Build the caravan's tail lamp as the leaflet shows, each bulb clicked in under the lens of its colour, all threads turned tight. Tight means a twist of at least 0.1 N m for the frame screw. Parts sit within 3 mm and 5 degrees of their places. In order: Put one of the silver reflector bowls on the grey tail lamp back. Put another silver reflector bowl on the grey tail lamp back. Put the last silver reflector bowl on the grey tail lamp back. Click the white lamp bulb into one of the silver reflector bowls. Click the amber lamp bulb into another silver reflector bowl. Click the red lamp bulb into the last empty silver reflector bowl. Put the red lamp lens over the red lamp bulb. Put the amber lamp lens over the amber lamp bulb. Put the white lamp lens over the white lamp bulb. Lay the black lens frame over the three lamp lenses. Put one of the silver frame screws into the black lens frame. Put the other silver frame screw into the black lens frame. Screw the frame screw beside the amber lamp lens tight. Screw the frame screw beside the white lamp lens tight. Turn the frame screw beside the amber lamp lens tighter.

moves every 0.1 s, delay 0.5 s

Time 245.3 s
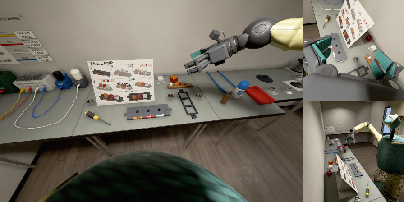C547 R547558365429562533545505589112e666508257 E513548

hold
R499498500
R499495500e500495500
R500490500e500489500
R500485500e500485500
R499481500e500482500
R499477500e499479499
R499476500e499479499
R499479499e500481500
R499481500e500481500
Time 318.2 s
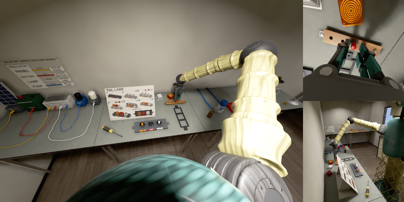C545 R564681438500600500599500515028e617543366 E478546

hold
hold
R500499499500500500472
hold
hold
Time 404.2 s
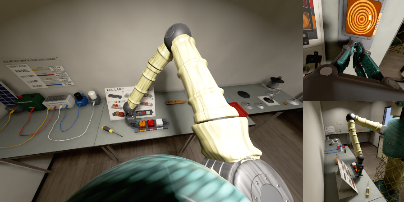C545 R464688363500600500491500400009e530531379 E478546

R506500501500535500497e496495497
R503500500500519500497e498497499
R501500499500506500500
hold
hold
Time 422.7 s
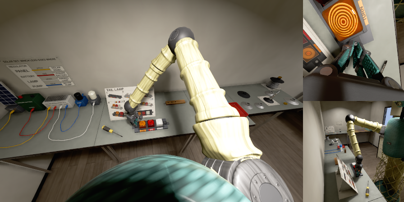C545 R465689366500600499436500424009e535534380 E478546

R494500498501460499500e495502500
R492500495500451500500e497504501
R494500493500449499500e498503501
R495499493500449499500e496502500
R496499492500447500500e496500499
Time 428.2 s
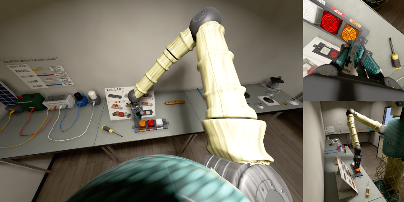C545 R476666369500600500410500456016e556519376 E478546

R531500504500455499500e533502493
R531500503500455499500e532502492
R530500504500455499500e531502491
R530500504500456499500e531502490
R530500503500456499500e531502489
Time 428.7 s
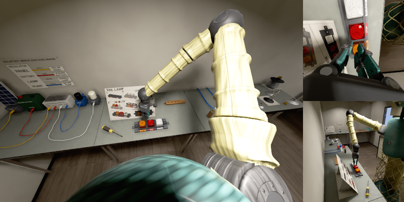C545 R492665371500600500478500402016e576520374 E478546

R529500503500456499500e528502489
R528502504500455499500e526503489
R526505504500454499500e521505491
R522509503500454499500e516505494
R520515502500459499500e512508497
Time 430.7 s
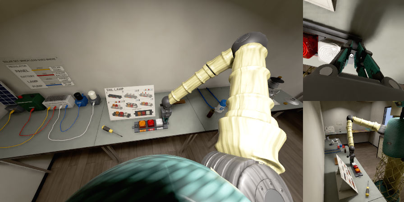C545 R530688377500600500599500515016e605537370 E478546

R504498500500530500500e515507495
R506499498500541501500e521512493
R507500497500548501500e522513492
R506500496500551500500e521514492
R505500494500552500500e520514492
R504500493500551500500e517514493
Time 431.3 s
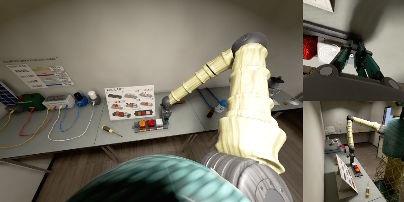C545 R531688377500600500600500506016e606537370 E478546

R503500493500550500500e517514493
R502500492500550500500e516514493
R500500492500549500500e512514495
R499500492499549501500e513514494
R497500493499549501500e509513496
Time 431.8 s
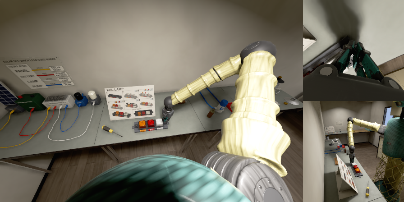C545 R534688375500600500567500425009e618544366 E478546

R496500493500550501500e509513496
R495500494500550500500e506513498
R494500495500549501500e503512499
R494500496500546501500e503511499
R494500498500540501500e503511499
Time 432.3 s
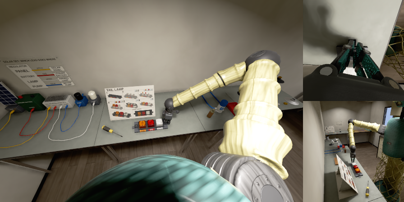C545 R535688372500600500478500402009e626552362 E478546

R496500499500523501510e500505500
R501500500500494501507e500498499
R504500501499470500500
R505500502499457499500e499493500
R505500504500452500500
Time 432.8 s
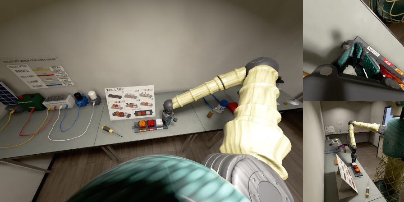C545 R533688369500600500409501459009e629559361 E478546

R505500505500450500500
R503499506500451499500e492486504
R501499506500451499500e492487504
R501500506500451499500e490485505
R500499507500451500500e488486505
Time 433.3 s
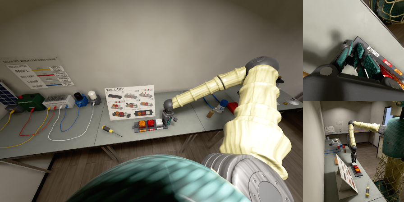C545 R533688369500600500418500443016e628558361 E478546

R498499507500450500500e486486506
R497499507500450499500e482486508
R495500506500449499500e480486509
R494500505500449499500e482486508
R493499504500449500500e479486508
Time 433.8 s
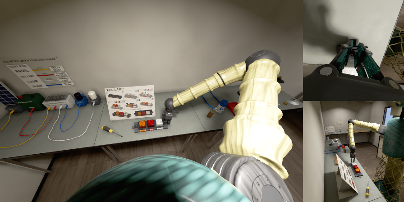C545 R535688372500600500499500400016e624550363 E478546

R493499502500449500500e478486508
R493499501500454500500e482488506
R494499500500463499490e485492505
R498499500500489499500
R503500500500518500500
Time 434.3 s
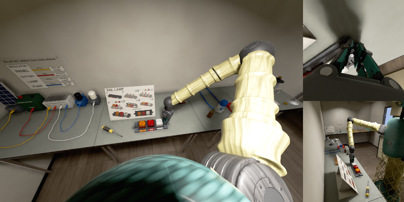C545 R533688376500600500582500442016e615543367 E478546

R506500499500538501500e517510494
R507500498500547501500e522514492
R507500496500551500500e522515492
R506500495500552500500e520515492
R505500494500551500500e519514492
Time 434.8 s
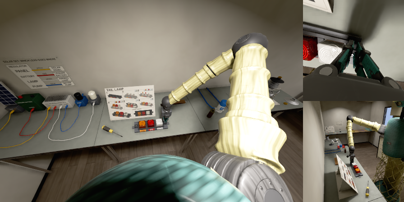C545 R531688377501600500600499507009e607537370 E478546

R504500493500550500500e516513493
R502500493500550500500e516515493
R501500492500549500500e513516494
R500501492500549500500e512514495
R498501492500549501500e509513496
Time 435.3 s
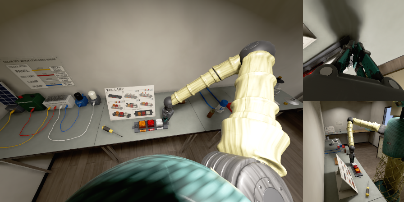C545 R534688375500600500570500428009e617544366 E478546

R497501493500550501500e509514496
R496501493499550501500e505512498
R495501494499549501500e503511499
R494501496499547500500e503511500
R494500497499541500500e503510500
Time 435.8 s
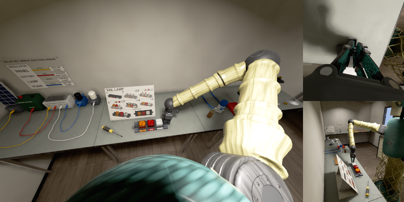C545 R535688372500600501482501402009e626552363 E478546

R495501498500532501500e502507500
R497501499500517501500e501503500
R499500499499505500500
hold
hold
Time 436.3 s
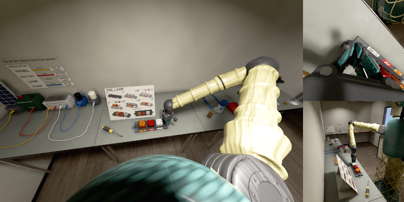C545 R533688369500600500410501457009e629558361 E478546

R502500500500485500507
R504499501500469500500e502495498
R505499502500459500500e501493498
R506500503500453499500e496490501
R504499505500451499500e495488502
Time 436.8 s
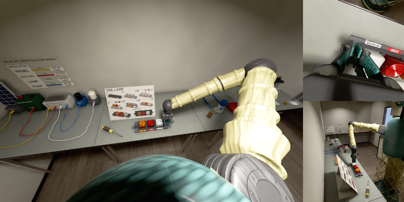C545 R531688368500600500401500486009e629560362 E478546

R503500505499451499500e494488503
R503499506499451500500e492487503
R501499507500450500500e491486504
R500499507500451499500e488486506
R499500506500451499500e485486507
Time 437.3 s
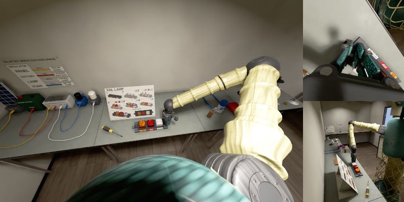C545 R533688369500600500425500433016e628557361 E478546

R497499507500451500500e484486507
R496500506500449500500e484486507
R495499505500448500500e480486508
R494500504500448499500e481486508
R493500503500449499500e480487508
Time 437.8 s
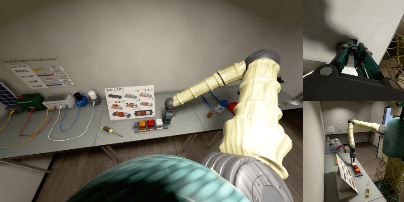C545 R535688373500600500511500401016e624550363 E478546

R492500502500452500500e479487508
R493500501500458500500e481489507
R497500500500477500490
R501499500500507500500
R505499499500531500500e514508495
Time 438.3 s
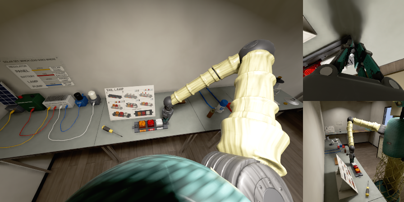C545 R533688376500600500588500452016e614542367 E478546

R506500498500544500500e521513493
R507500497500550500500e522514492
R506500495501552500500e521514492
R505500494501552500504e520514492
R504500493500551500500e519515492
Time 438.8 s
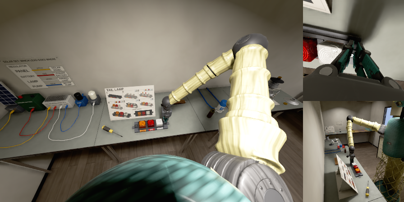C545 R531689377500600500600500501009e608538370 E478546

R502500493499550501500
R501500493499549501500
R500500492500549500500e512513495
R498500492500549500500e512515495
R497500493499549501500e508514496
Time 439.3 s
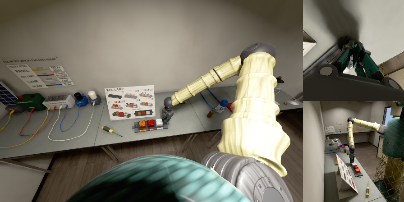C545 R534689375500600501561501421009e619546366 E478546

R496500493499550501500e506513497
R495500494500550501500e507513497
R494500495500549501500e505513498
R494500497500543501500e501510500
R494500498500536501510e501509500
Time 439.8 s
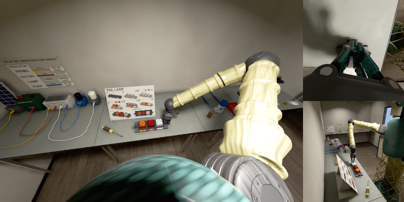C545 R535689371500600501471501404009e626553362 E478546

R498499499500512500506
R502499500499483500500
R504499502499463500500
R505499503500454500500e499491499
R505500504500452500500e500492499
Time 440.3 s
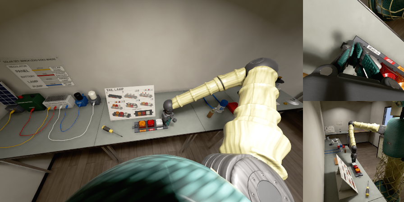C545 R532689369500600500406501465009e629559362 E478546

R505500505500451500500e496489501
R503499506500451499500e491486504
R501499507500450499500e489487505
R500499507500450499500e489487505
R499499506500451500500e486485506
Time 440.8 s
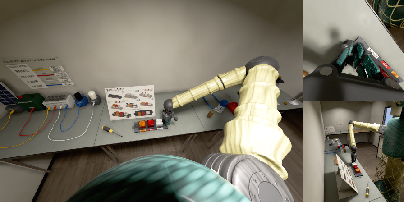C545 R533688369500600500423500436015e628557361 E478546

R498500506500451500500e484486507
R496500506500451499500e483487508
R495499506500449499500e482487508
R494499505500448499500e481486508
R493500503500449500500e479487508
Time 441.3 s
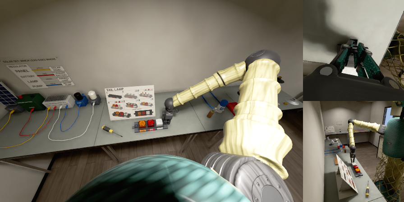C545 R535688373500600500507500400015e624550363 E478546

R493500502500451500500e480488507
R493500501500457499500e482490507
R496500500500472499491
R500500500500500500500
R504500500500526501500e511507496
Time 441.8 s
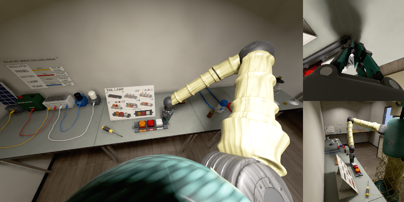C545 R533688376500600500586500449015e615542367 E478546

R506500499500542501500e520512493
R507500497500549500500e522514492
R506500496500551500497e521514492
R505500494500552500497e520514492
R504500494500551500497e519514492
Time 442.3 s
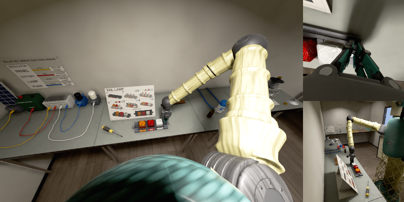C545 R531689377500600500600500503010e608538370 E478546

R503500493500550500500e516514493
R502500492500550500500e513513494
R500500492500549500500e511513495
R499500492500549501500e512514494
R497500493500549501500e511515495
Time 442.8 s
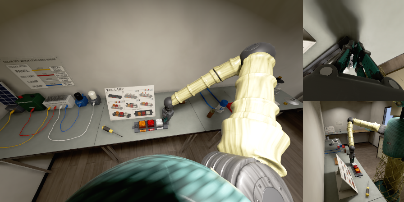C545 R534689375500600500564500423009e619546366 E478546

R496500493499549501500
R495500494499550501500
R494500495500550501497e503511499
R494500496500546501497e503511499
R494500498499538501497e503511499
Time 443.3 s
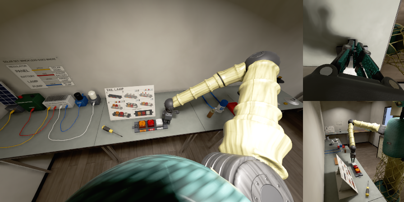C545 R535689371500600501474501403009e626553362 E478546

R496500499499526501497
R498500499500511501500
hold
hold
R502499500500485500510
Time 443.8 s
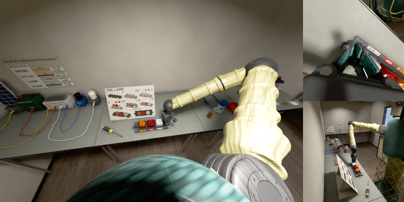C545 R532689369500600501407501462009e629559362 E478546

R504499501500469500506
R505499502500459499500e499491500
R505499503500453499500e497489501
R504500504500452499500e496488502
R504499506500451499500e495488502
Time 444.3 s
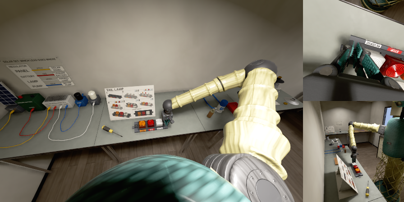C545 R531689368500600500401500486009e629561361 E478546

R503499506500451499500e493487503
R501499506499451500500e489485505
R500500507499450499500e489485506
R499500507500450499500e488487506
R497499507500450500500e484486507
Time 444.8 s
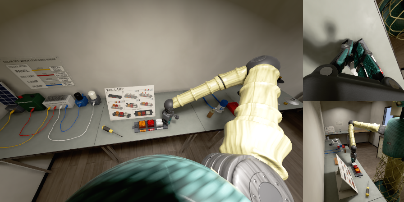C545 R534688370500600500439500420015e628556361 E478546

R496499506500450500500e484486507
R494500505500449500500e482487508
R494500504500449499500e479486509
R493499504500449499500e480486508
R493500502500452500500e481488507
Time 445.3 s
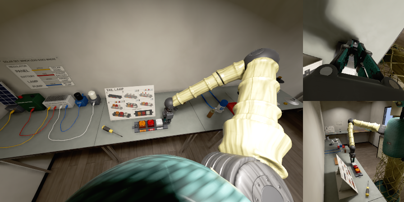C545 R535689374500600500529500404015e623549364 E478546

R494500500500459500500e483489506
R497500500500477500491
R500500500500506500500
R504499499500531500500e514508495
R507499498500545500500e520513493
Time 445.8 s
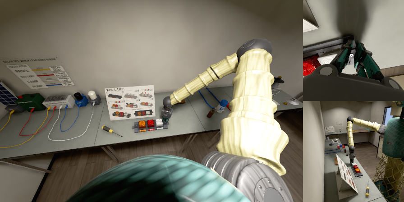C545 R532688376500600500596500471015e612541368 E478546

R507499497501550500500e522514492
R506499496501551500497e520513492
R505500494500551501497e520514491
R504500493500551501500e517515492
R503500493500550500500e516514493
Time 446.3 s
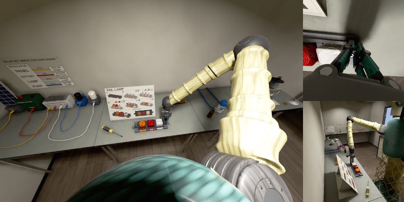C545 R532689377500600500599500486010e610540369 E478546

R501500493499549500500e514514494
R500500492499550501500e512514494
R498500492500549501500e511512495
R497500493500549500500e510513496
R496500493499549500500e508513497
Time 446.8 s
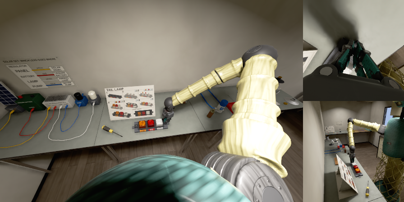C545 R535689374500600501544501410010e621548365 E478546

R495500494500550501500e505511498
R494500495500549501497e503511499
R494500497500544501497e503511499
R494500498500536501506e501509500
R498499499500511501500e501502499
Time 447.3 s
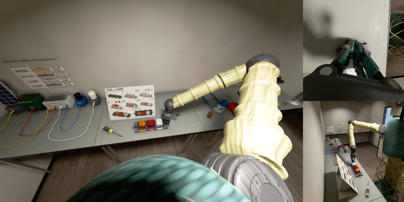C545 R534689370500600501453501412010e627555362 E478546

R501499500499483500500
R504499501499464500500e500493499
R505499504500454500500e499493499
R506500504500451500500e498489500
R504500505500451500500e495487502
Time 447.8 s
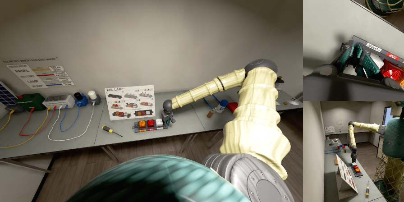C545 R532689368501600500403501477013e629561361 E478546

R503500506500450499500e492487504
R501499507500450499500e490487505
R500499506500451499500e490487505
R499499507500451500500e486486506
R498500507500450499500e486486507
